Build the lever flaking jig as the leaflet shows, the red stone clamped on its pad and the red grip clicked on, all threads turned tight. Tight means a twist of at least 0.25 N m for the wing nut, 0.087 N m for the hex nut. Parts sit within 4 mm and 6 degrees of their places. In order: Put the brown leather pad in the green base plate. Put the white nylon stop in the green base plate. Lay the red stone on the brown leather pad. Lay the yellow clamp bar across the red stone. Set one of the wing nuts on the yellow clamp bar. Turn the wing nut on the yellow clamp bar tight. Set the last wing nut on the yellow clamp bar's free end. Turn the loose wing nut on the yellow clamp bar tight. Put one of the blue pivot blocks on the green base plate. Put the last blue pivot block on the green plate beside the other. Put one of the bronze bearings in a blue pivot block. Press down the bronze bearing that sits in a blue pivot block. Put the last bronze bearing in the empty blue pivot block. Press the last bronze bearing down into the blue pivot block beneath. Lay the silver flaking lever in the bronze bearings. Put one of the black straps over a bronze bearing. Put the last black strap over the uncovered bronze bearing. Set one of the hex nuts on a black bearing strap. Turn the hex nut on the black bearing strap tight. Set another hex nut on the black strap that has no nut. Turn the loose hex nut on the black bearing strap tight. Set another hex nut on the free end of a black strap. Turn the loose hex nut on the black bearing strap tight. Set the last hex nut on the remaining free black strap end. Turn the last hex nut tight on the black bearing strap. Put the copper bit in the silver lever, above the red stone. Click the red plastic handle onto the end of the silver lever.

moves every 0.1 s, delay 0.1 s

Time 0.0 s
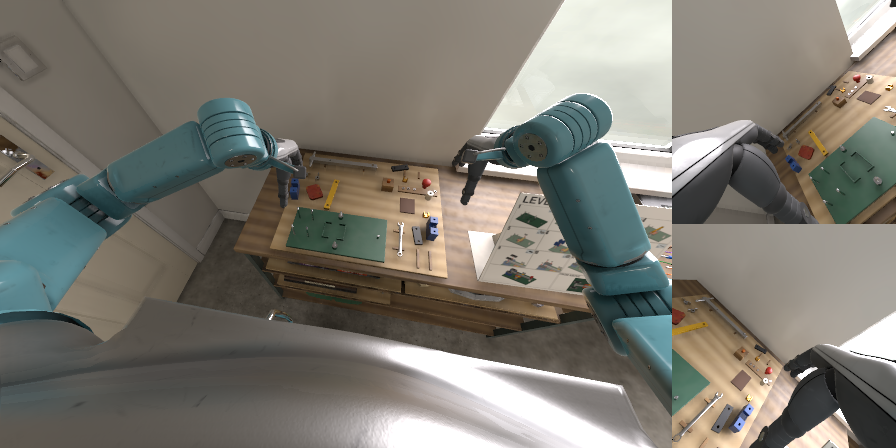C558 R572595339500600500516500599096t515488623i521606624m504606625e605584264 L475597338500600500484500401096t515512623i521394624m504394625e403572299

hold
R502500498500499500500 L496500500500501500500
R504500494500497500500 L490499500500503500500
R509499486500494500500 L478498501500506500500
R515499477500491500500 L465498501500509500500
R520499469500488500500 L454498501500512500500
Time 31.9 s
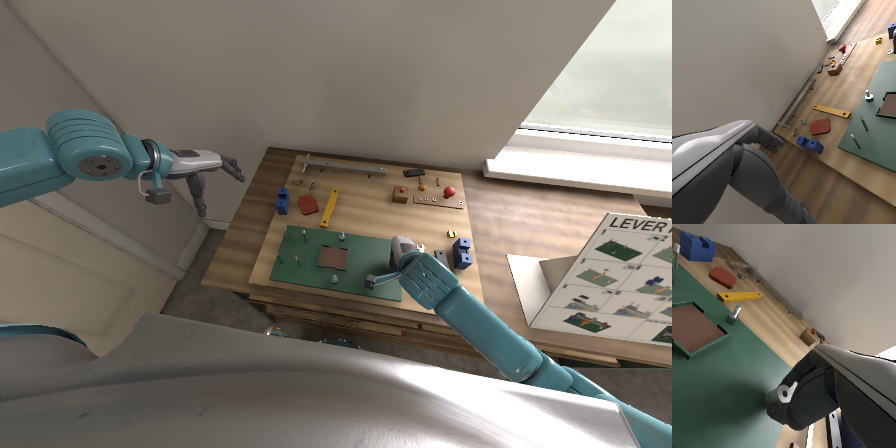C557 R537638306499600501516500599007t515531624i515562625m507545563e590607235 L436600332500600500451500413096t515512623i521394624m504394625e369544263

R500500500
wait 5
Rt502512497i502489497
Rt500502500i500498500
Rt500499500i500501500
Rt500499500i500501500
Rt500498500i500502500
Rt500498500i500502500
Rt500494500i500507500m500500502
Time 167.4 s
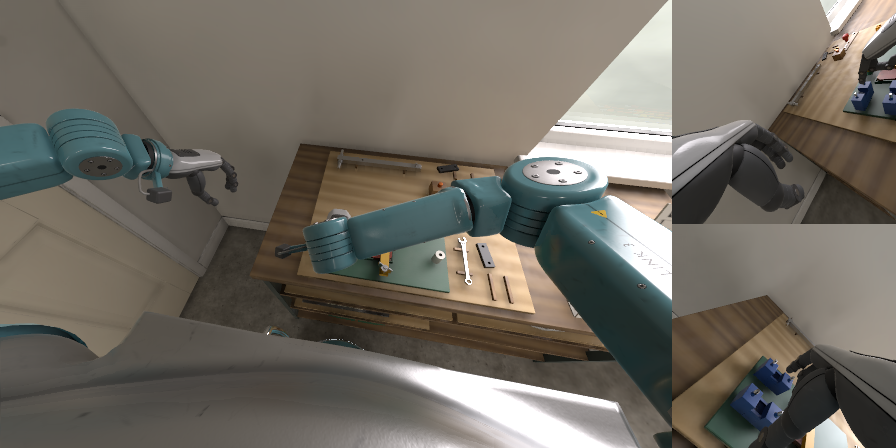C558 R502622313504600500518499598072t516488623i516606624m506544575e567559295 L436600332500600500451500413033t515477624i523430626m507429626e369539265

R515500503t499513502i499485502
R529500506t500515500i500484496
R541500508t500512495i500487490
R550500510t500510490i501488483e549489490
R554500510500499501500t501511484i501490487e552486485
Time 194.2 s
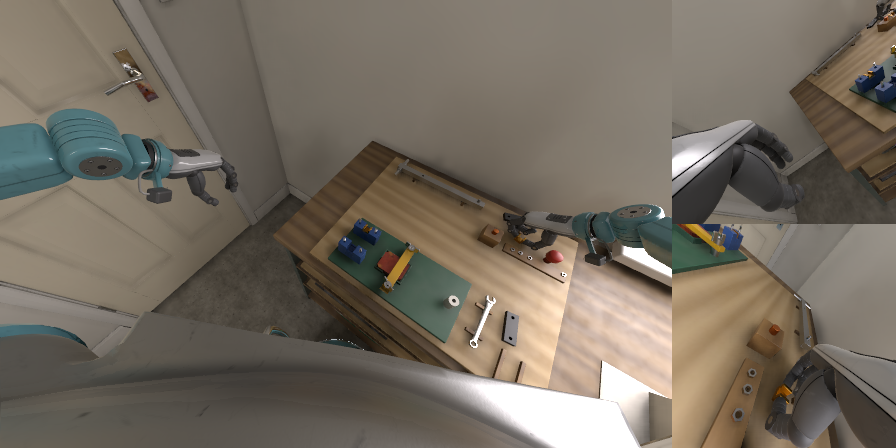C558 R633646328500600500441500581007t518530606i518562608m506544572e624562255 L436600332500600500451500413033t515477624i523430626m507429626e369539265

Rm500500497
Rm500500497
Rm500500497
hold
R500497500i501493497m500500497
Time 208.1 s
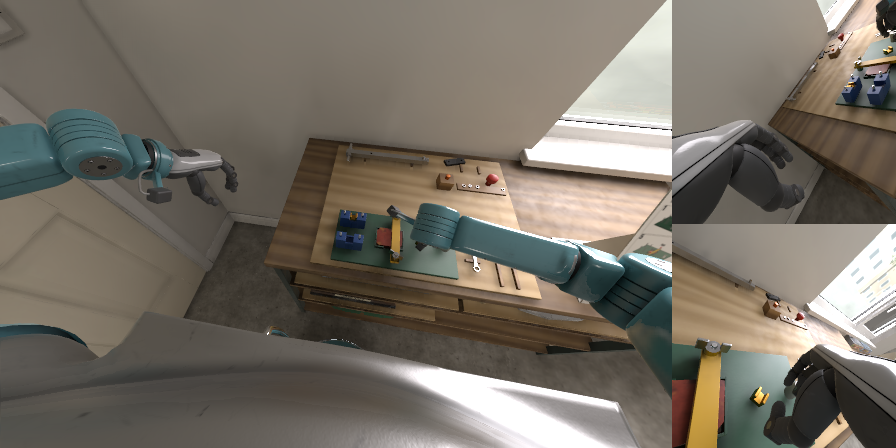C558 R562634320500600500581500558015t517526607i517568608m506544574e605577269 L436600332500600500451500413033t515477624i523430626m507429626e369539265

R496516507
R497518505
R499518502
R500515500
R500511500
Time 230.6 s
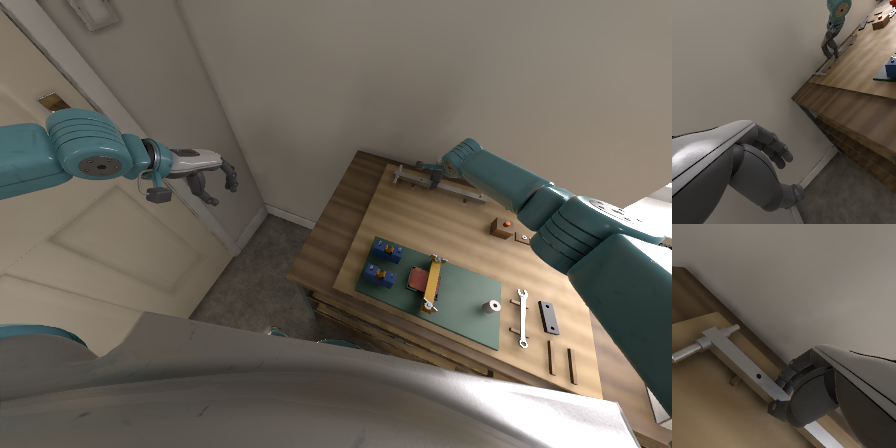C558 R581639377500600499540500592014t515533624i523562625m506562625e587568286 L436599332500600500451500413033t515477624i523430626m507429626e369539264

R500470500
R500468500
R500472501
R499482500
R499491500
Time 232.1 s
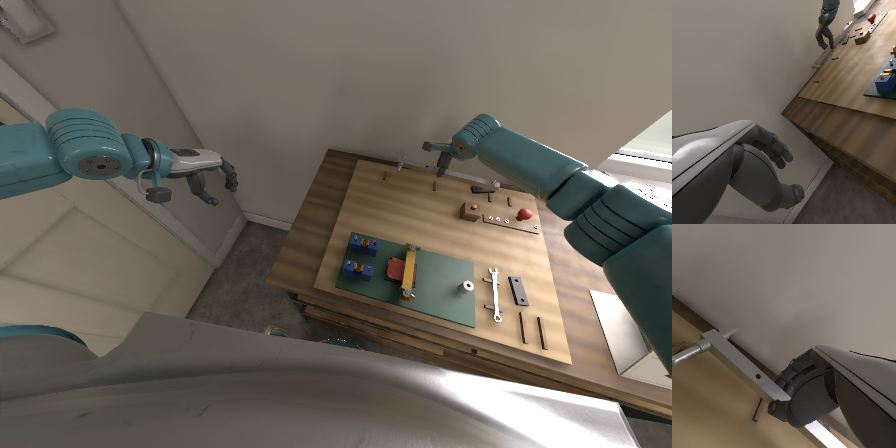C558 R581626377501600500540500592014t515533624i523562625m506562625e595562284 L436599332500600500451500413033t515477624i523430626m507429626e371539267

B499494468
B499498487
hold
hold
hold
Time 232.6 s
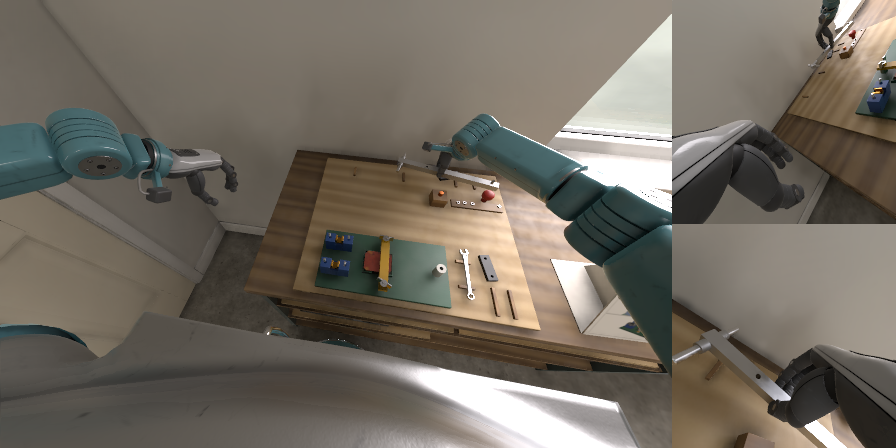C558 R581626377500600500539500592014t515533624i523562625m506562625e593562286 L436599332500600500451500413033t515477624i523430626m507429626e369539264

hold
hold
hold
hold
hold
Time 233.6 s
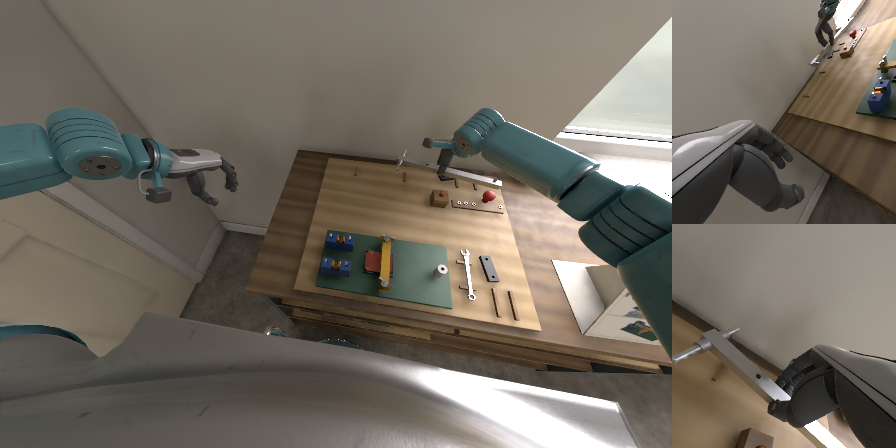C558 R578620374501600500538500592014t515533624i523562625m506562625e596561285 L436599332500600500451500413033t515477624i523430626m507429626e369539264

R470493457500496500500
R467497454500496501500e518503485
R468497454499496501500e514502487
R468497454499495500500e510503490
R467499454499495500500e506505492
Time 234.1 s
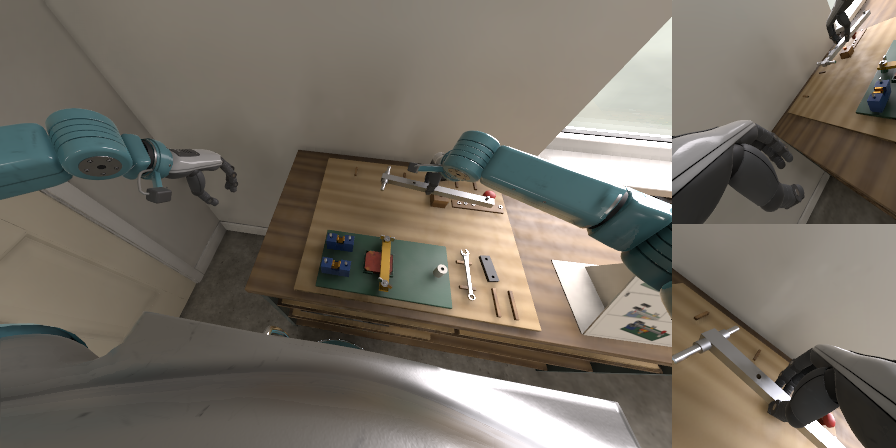C558 R563618351500600501531499595014t515533624i523562625m506562625e607562277 L436600332500600500451500413033t515477624i523430626m507429626e369539264

R467499454499495500500e504506494
R467498454500496501500e500507497
R468498454499496500500e497508499
R468498454499495500500e494509501
R467497454500495500500e490510503
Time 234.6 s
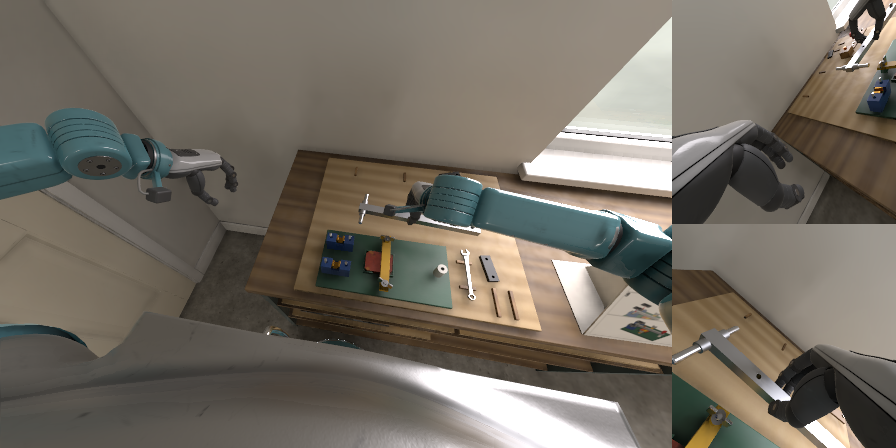C558 R546618327500600501523499597014t515533624i523562625m506562625e608566274 L436599332500600500451500413033t515477624i523430626m507429626e369539264

R468499455500496501500e487513504
R473504463499496501500e486514503
R479512470499497500500e486515502
R487514483e490512500
R494512493500499500500e496507498
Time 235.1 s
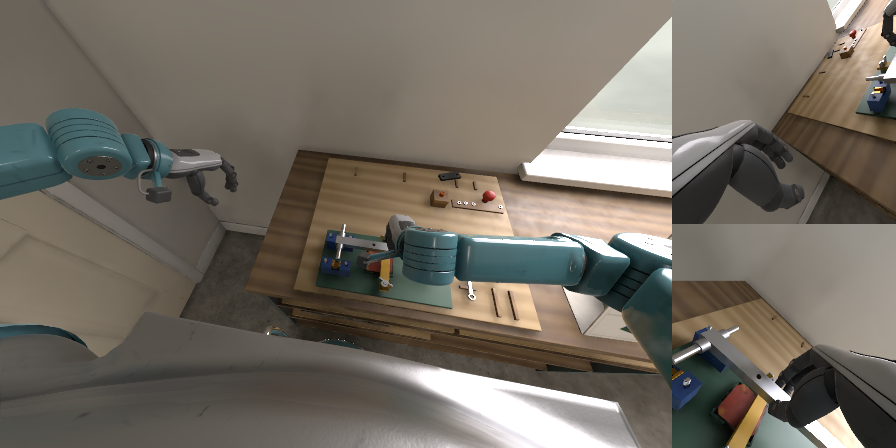C558 R532623307500600501517499599014t515533624i523562625m506562626e601574275 L436599332500600500451500413033t515477624i523430626m507429626e369539264

R499507498e499503499
hold
hold
hold
hold
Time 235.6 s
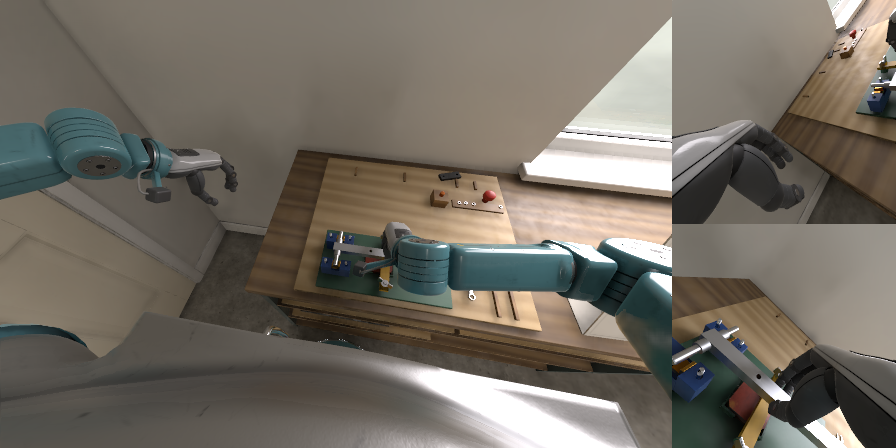C558 R532625307500600500516500599014t515533624i523562625m506562626e601575274 L436599332500600500451500413033t515477624i523430626m507429626e369539264

hold
hold
R500499501
R500501501
R500503501499500500500
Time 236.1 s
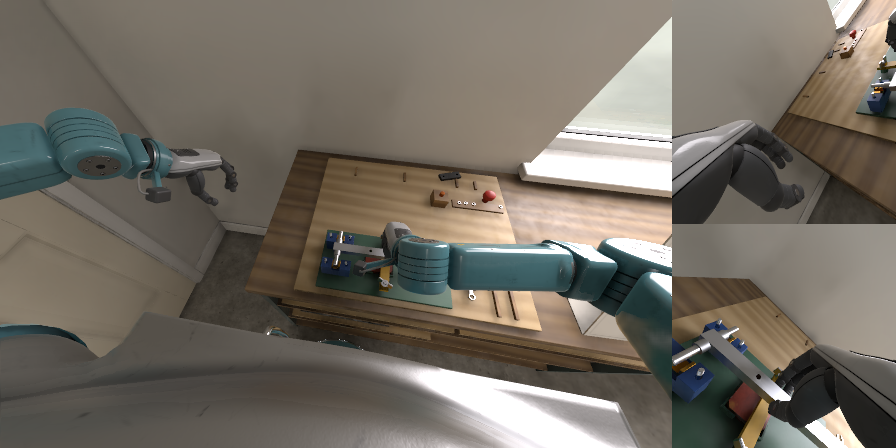C558 R532625307500600500516500599014t515533624i523562625m506562626e601575274 L436599332500600500451500413033t515477624i523430626m507429626e369539264

R500503500
R500503500
R500503500
R500503500
R500503500
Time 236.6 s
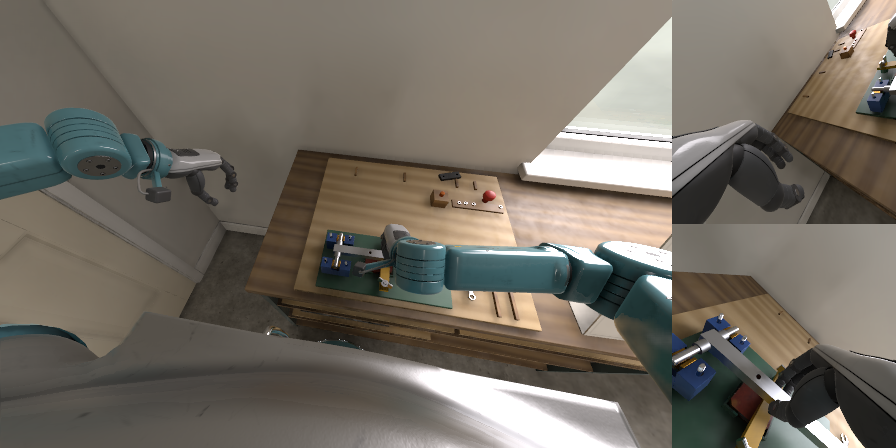C558 R532629307500600499516501599014t515533624i523562625m506562626e601576273 L436599332500600500451500413033t515477624i523430626m507429626e369539264

R500503500
R500503500
R500503500
R500503500
R500503499
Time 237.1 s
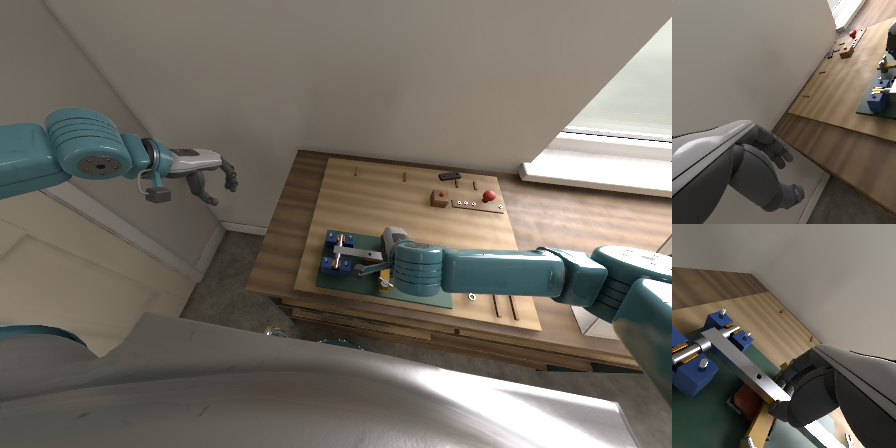C558 R532631308500600500516500599014t514533624i523562625m506562626e601578273 L436599332500600500451500413033t515477624i523430626m507429626e369539264

R500505499
hold
hold
R500498500500500500500
hold
hold
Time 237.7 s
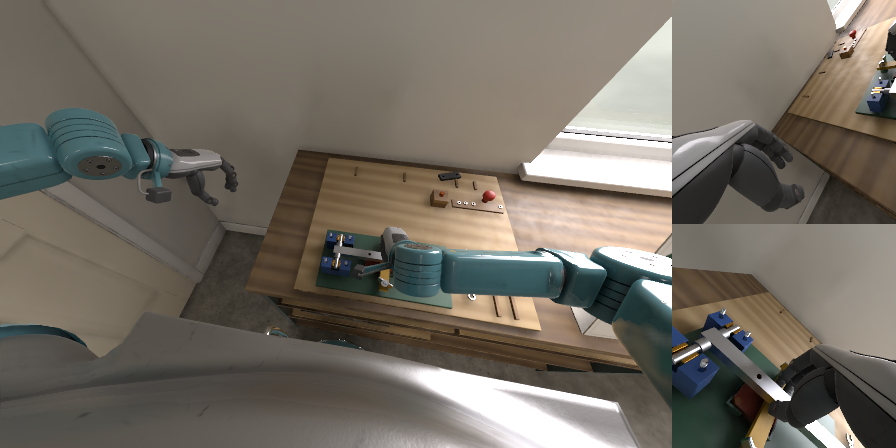C558 R532631308500600500516500599014t514533624i523562625m506562625e601578272 L436599332500600500451500413033t515477624i523430626m507429626e369539264

hold
hold
R500497500
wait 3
R500500500t501519493i500492497m500490496
Rt500504499i500498499m500498499
Rt500499500i500501500m500501500
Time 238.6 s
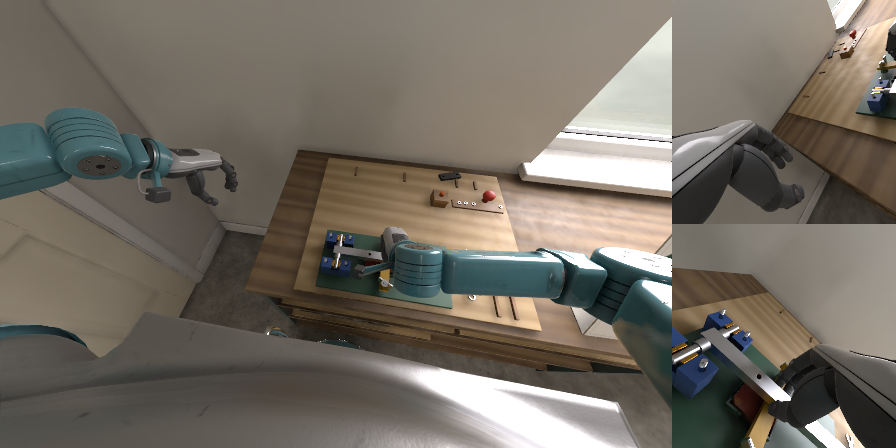C558 R532631308500600500516500599015t514533624i524562625m506562626e601578272 L436599332500600500451500413033t515477624i523430626m507429626e369539264

Rt500499500i499501500m500501500
Rt500499500i499502500m500502500
Rt500498500i500503500m500502500
Rt500493499i500506500m500505499
Rt501494500m500504500
Rt501496500i501502501
Rm500501500
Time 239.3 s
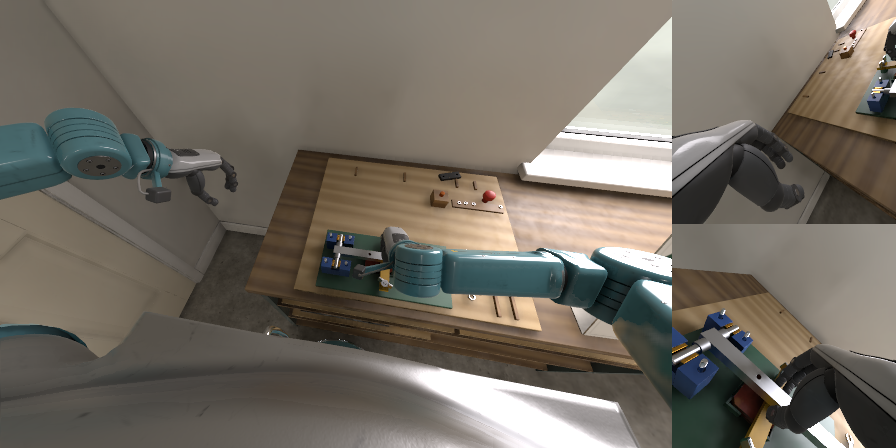C558 R532631308500600500516500599028t514526624i523569625m506568625e601578272 L436599332500600500451500413033t515477624i523430626m507429626e369539264

hold
Ri500499500
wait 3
R500499500
R499494499499500500500
R499484500
R500478500
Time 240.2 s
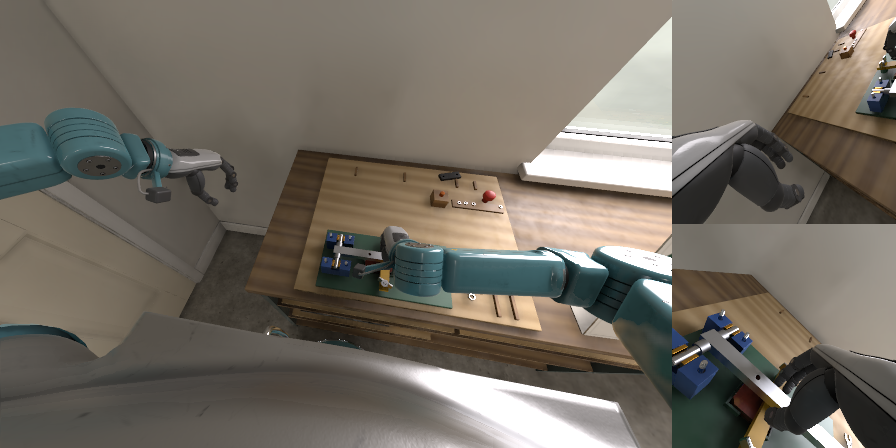C558 R532628307500600499516501599030t515524624i524569626m506569625e601577273 L436599332500600500451500413033t515477624i523430626m507429626e369539264

R501480500
R500486500
R500493500
hold
hold
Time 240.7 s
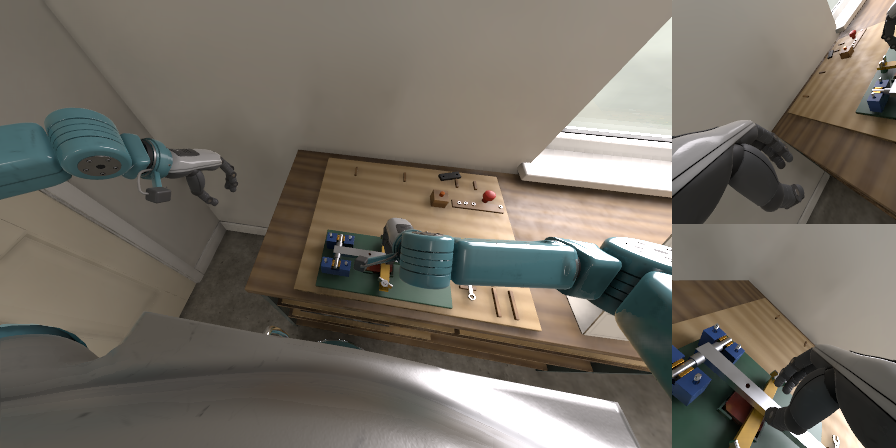C558 R532622307500600499516501599030t515524624i524569626m506569625e601575274 L436599332500600500451500413033t515477624i523430626m507429626e369539264

R502497500500498500500t500499500i500501500m500501500
R506495501500495500500t500495500i500506500m500505500
R513495501500491500500
R520497501500487500500e529481485
R524498500500484500500e534478479
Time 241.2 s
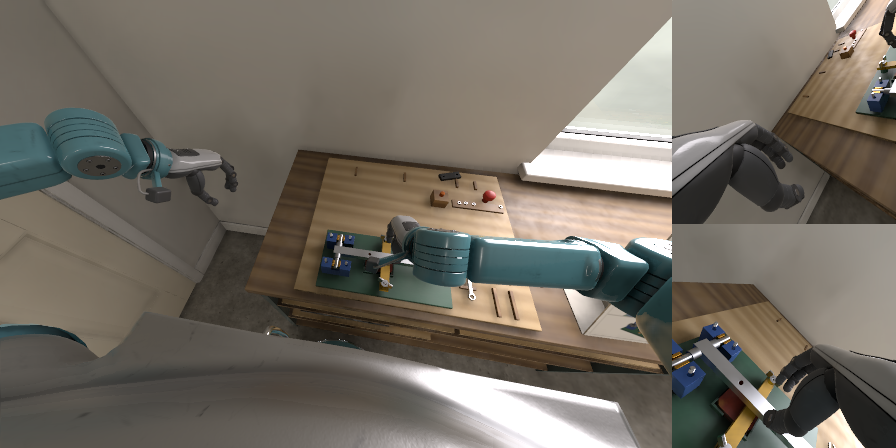C558 R537620308500600499504501600039t515520624i524574626m506574625e609570271 L436599332500600500451500413033t515477624i523430626m507429626e369539264

R526499501500482500500e535477474
R527500500500481500500
R528500501500481500500
R528500501500481500500
R528500501500481501500
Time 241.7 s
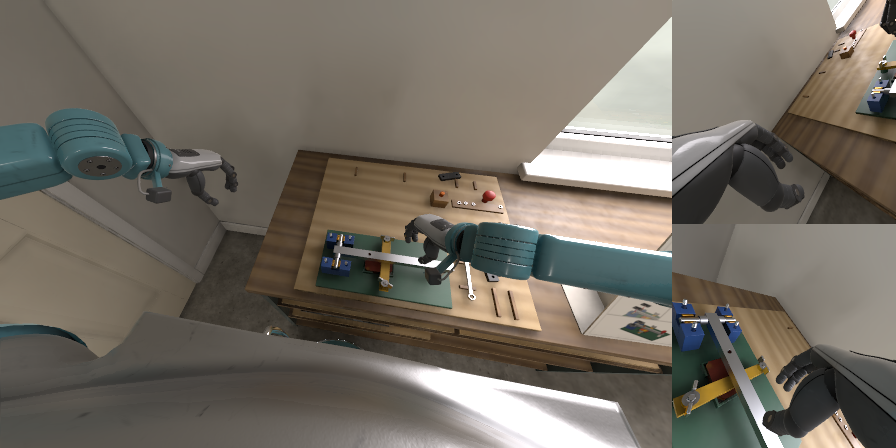C558 R551620308501600500470501595040t515520624i524575626m506574625e625559256 L436599332500600500451500413033t515477624i523430626m507429626e369539264

R527500501500481501500
R527500501500481500500
R527500501500481500500
R527500501500481500500
R527500501500481500500
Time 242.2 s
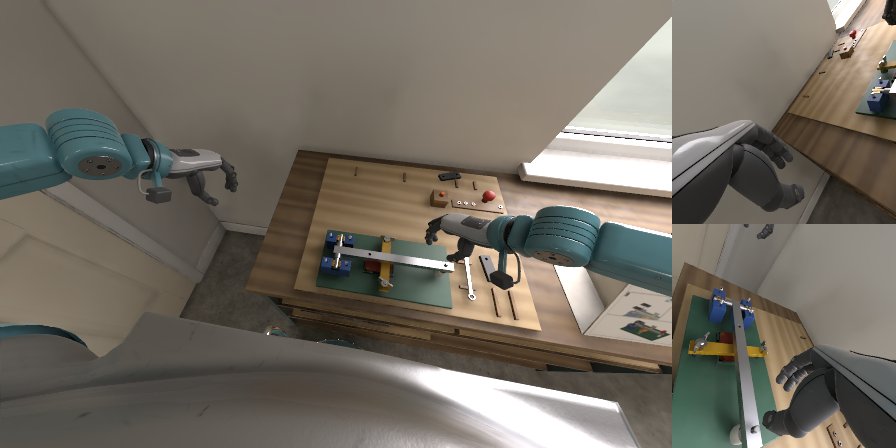C558 R566620309500600500440500580040t515520624i524575626m506574625e632549244 L436599332500600500451500413033t515477624i523430626m507429626e369539264

R527500501500481500500
R527500501500481500500
R527500501500481500500
R527500501500481500500
R527500500500480500500
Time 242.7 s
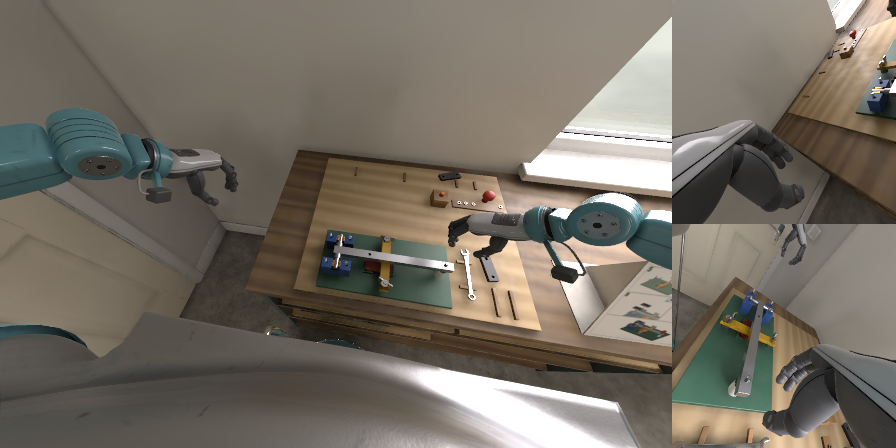C558 R580620309500600500417500555040t515520624i524575626m506574625e634546240 L436599332500600500451500413033t515477624i523430626m507429626e369539264

R527500500500480500500
R526500501500480500500e498500508
R526500501500481500500e498499509
R527500501500481500500
R527503501500481500500
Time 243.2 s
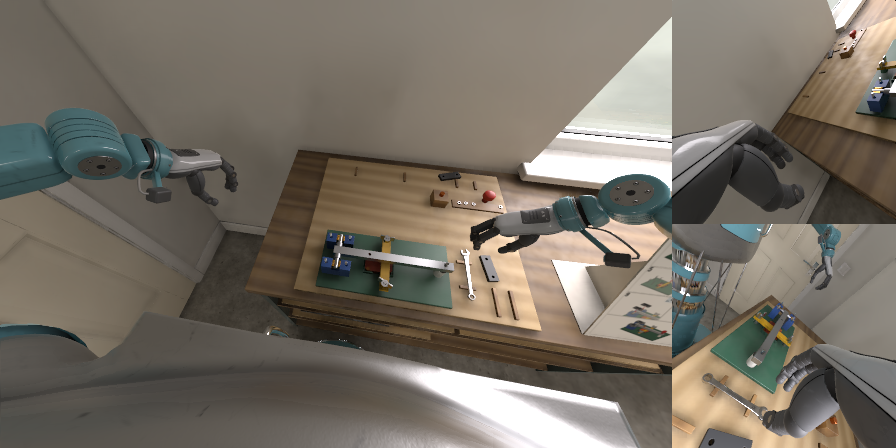C558 R593620310500600500404500527040t515520624i524575626m506574625e633546242 L436599332500600500451500413033t515477624i523430626m507429626e369539264

R525507501500482499500
R519516501500486499500
R513523501500490500500
R507523500
R503517500
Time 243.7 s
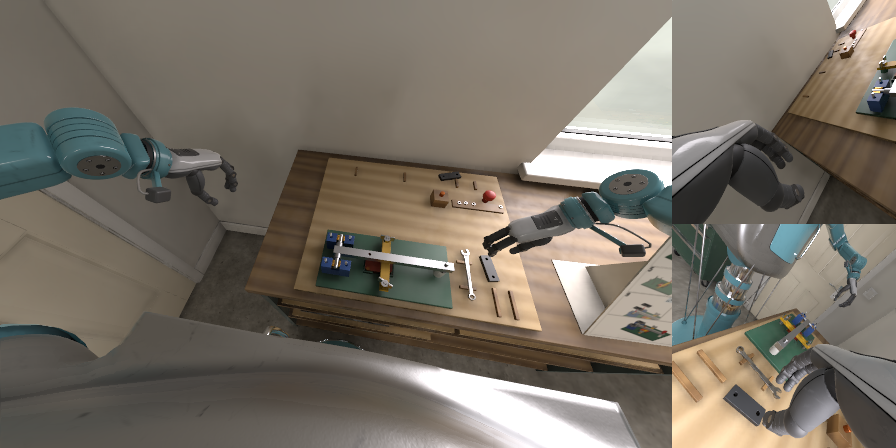C558 R603627310499600500400499501040t515520624i524575626m506574625e630550249 L436599332500600500451500413033t515477624i523430626m507429626e369539264

R500509500500500499500
hold
R500501500
hold
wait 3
R500503498
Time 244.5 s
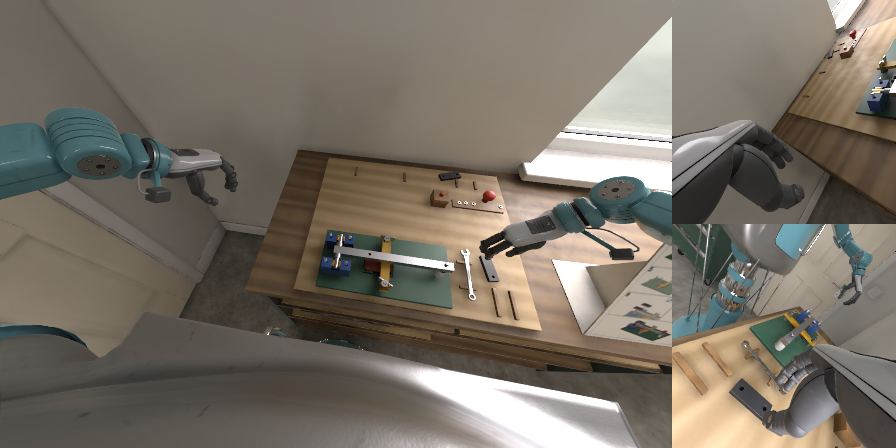C558 R604631310500600500400500501040t515520624i524575626m506574625e629552251 L436599332500600500451500413033t515477624i523430626m507429626e369539264

R500508496
R501515494
R501519493
R500519494
R500517497e497504504
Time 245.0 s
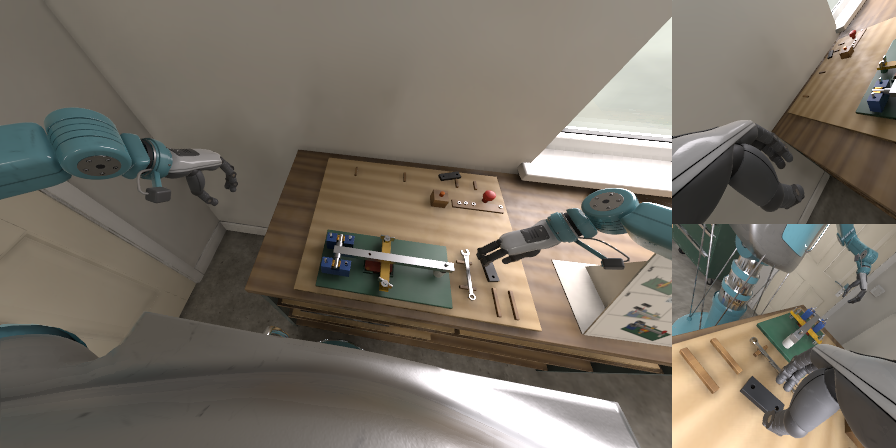C558 R604638307500600500400500501040t515520624i524575626m506574625e629555250 L436599332500600500451500413033t515477624i523430626m507429626e369539264

R500513499
R500510500
R500506500
hold
hold
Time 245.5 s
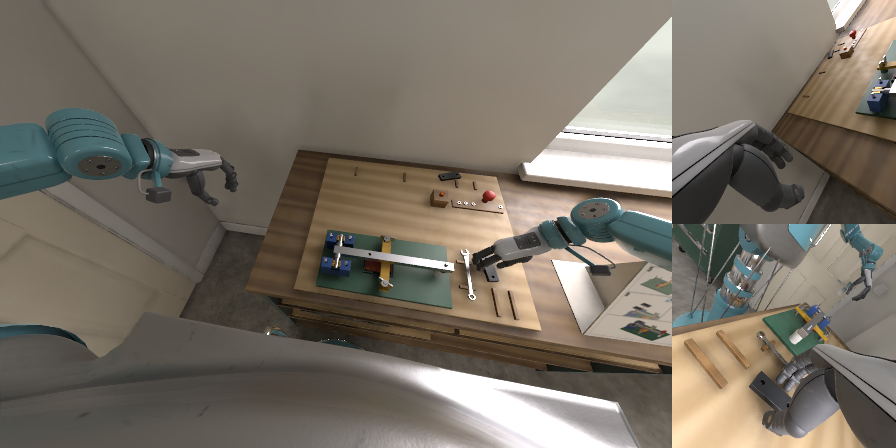C557 R604642307500600500400500501040t515520624i524575626m506574625e628557252 L436599332500600500451500413033t515477624i523430626m507429626e369539264

Rt500504500i500496500m500497500
Rt500506500i500494500m500495500
Rm500495500
Rt500505500i500493499m500495500
Rt500505500i500493499m500495500
Ri500494500m500495500
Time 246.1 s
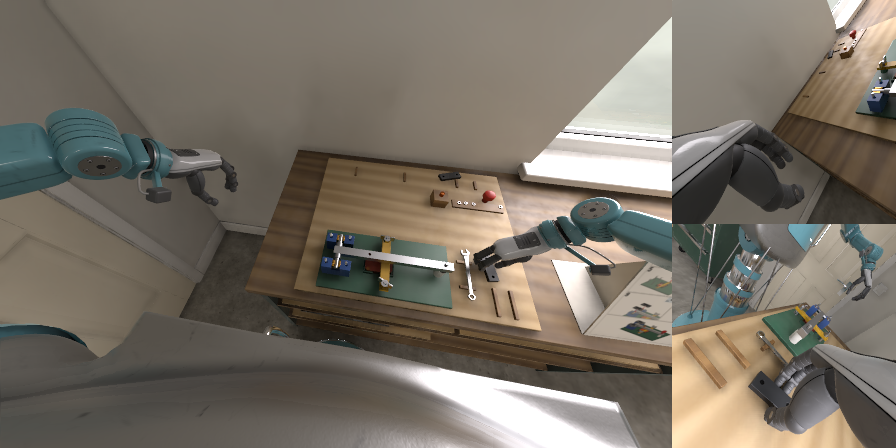C558 R604642307500600500400500501028t515525625i524568625m506568625e628557252 L436599332500600500451500413033t515477624i523430626m507429626e369539264

Rt500505500i500495500m500495500
Rt500501500i499500500m500495500
Rt500506498i499498499m500499499
Rt501513497i499496499m500497498
Rt501519495i499492498m500494497
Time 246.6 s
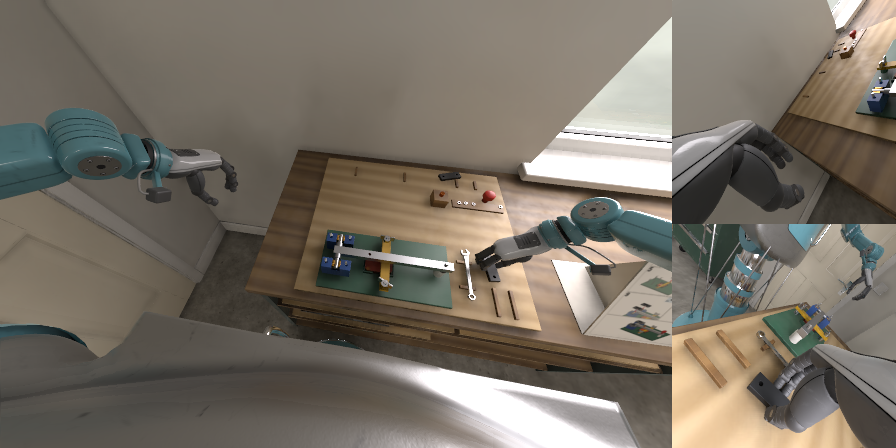C558 R604642307500600500400500501023t515526624i524564625m506564625e628557252 L436599332500600500451500413033t515477624i523430626m507429626e369539264

Rm500493497
Rt501518495i499491498m499492497
hold
hold
R499496499m500492497
R499489499
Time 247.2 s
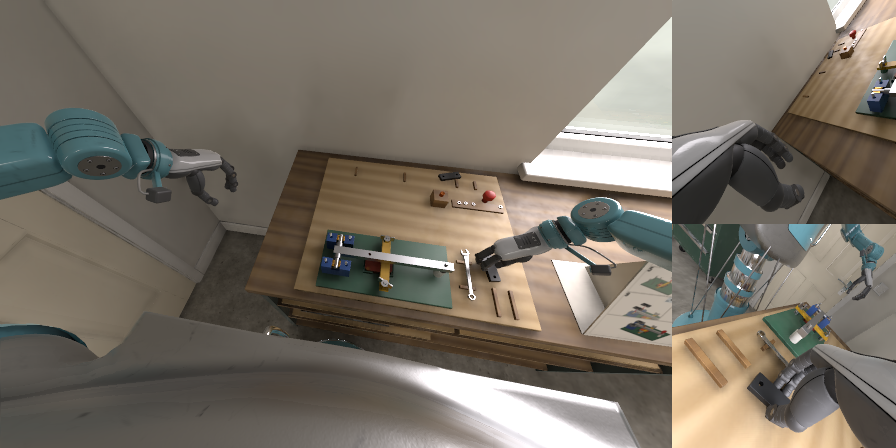C558 R604642307500600500400500501021t515528624i524563626m506563625e628556251 L436599332500600500451500413033t515477624i523430626m507429626e369539264

R500478500
R500467501
R497457501500501500500
R491453501500504500500
R479465503500510500500
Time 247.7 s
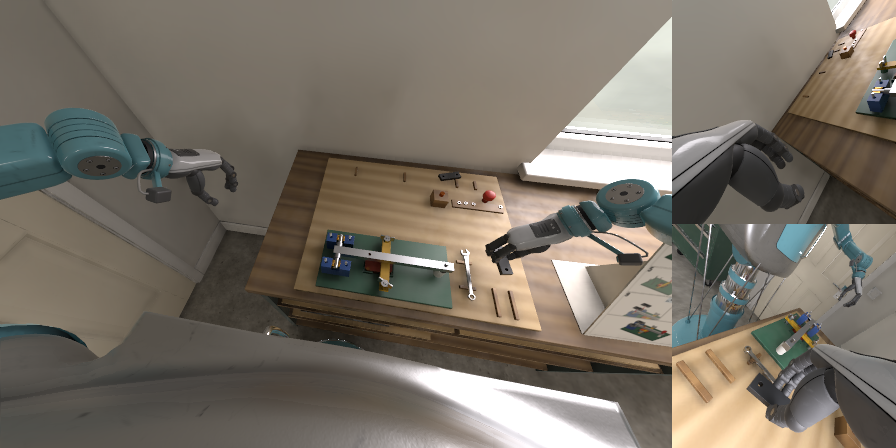C558 R602624307500600500400500503021t515528624i524563626m506563625e632549245 L436599332500600500451500413033t515477624i523430626m507429626e369539264

R468482505500516500500e504490492
R463494505500519500500e502493496
R463498505500519500500
R463500505500519501500
R462500505500519501500
